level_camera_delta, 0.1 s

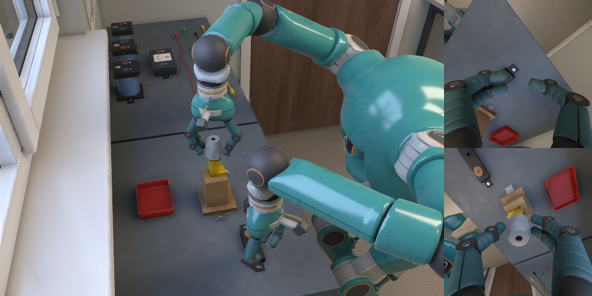R -28 606 758, -1 100 2, -97 -1 23, 42, tips 0 -30 146, 12 29 147, -12 29 147. L 70 702 541, 1 100 3, -54 3 -84, 31, tips 0 25 130, 12 -23 131, -12 -24 131. Base. Camera 779, -1 63 78, 100 2 0

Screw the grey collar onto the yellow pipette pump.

R500500501500446500499t500501500i500500501m500500500 L500500500t500500500i500500500m500500500
